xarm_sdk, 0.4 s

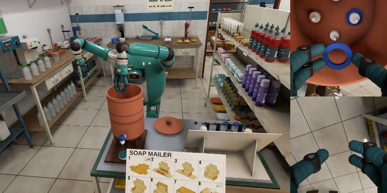R 291 -395 1110, 0 0 -100, 2 100 0, 28, tips 0 -23 145, 12 22 146, -12 22 147. L 584 125 1194, 19 -4 -98, 51 86 6, 35, tips 0 26 145, 12 -27 147, -12 -26 146. Base. Camera 1433 622 1666, -81 -34 -47, -36 93 -4
right.set_servo_cartesian([291.3, -394.7, 1110.0, 179.9, -0.2, 179.0])
right.set_gripper_position(188)
right.move_thumb(0.0, -23.0, 145.1)
right.move_index(11.5, 22.1, 146.4)
right.move_middle(-11.5, 21.9, 146.7)
left.set_servo_cartesian([583.9, 124.8, 1194.2, 176.3, 10.8, 148.7])
left.set_gripper_position(236)
left.move_thumb(0.0, 26.1, 144.9)
left.move_index(11.5, -26.7, 146.7)
left.move_middle(-11.5, -25.5, 146.2)
base.move(0.0, 0.0, 0.0)

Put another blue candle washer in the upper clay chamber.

right.set_servo_cartesian([291.3, -394.3, 1110.1, 179.8, -0.3, 179.0])
right.set_gripper_position(190)
right.move_thumb(0.0, -23.2, 145.0)
right.move_index(11.5, 22.2, 146.4)
right.move_middle(-11.5, 22.3, 146.7)
left.set_servo_cartesian([598.9, 113.7, 1118.8, 179.5, 1.7, 149.1])
left.set_gripper_position(139)
left.move_thumb(0.0, 21.0, 143.4)
left.move_index(11.5, -22.5, 146.1)
left.move_middle(-11.5, -21.5, 145.2)
base.move(0.0, -0.1, 0.0)
